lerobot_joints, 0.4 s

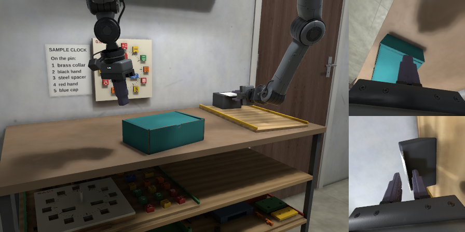R joints -8 30 -28 40 57 4 -17, 337 -650 89, 74 -66 -15, -11 10 -99, 26. L joints 74 18 -113 70 -53 5 44, 494 89 161, -8 -19 -98, 99 -16 -5, 0. Torso joints 652. Base. Camera -19 775 314, 43 -87 -23, -89 -45 1
{"right_j1.pos": -7.9, "right_j2.pos": 30.0, "right_j3.pos": -28.2, "right_j4.pos": 39.7, "right_j5.pos": 57.3, "right_j6.pos": 4.4, "right_j7.pos": -16.8, "right_grip.pos": 28, "left_j1.pos": 73.8, "left_j2.pos": 18.0, "left_j3.pos": -112.6, "left_j4.pos": 69.9, "left_j5.pos": -53.2, "left_j6.pos": 4.9, "left_j7.pos": 44.3, "left_grip.pos": 0, "t1.pos": 651.9, "forward.pos": 0.0, "left.pos": 0.0, "turn_left.pos": 0.0}

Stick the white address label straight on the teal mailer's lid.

{"right_j1.pos": -8.0, "right_j2.pos": 30.1, "right_j3.pos": -28.2, "right_j4.pos": 39.8, "right_j5.pos": 57.3, "right_j6.pos": 4.4, "right_j7.pos": -16.8, "right_grip.pos": 0, "left_j1.pos": 73.8, "left_j2.pos": 18.1, "left_j3.pos": -112.6, "left_j4.pos": 70.0, "left_j5.pos": -53.2, "left_j6.pos": 4.9, "left_j7.pos": 44.4, "left_grip.pos": 0, "t1.pos": 651.8, "forward.pos": 0.3, "left.pos": 0.1, "turn_left.pos": 0.0}
